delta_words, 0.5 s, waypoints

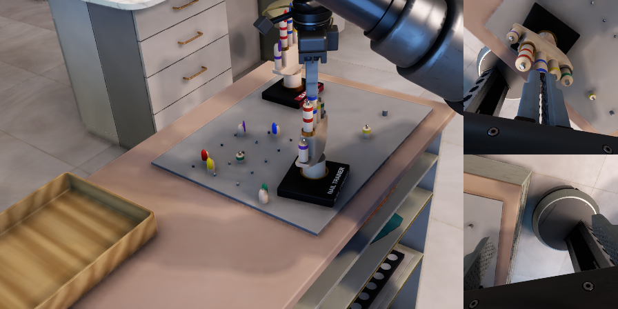R 551 448 1174, 0 100 0, 98 0 -21, 110. L 108 470 900, 0 100 0, 9 0 100, 5. Camera 708, -5 56 83, 100 8 0

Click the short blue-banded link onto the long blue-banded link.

R left 1 away 1 L left 2 down 10 away 1 tipaway 0 close 5
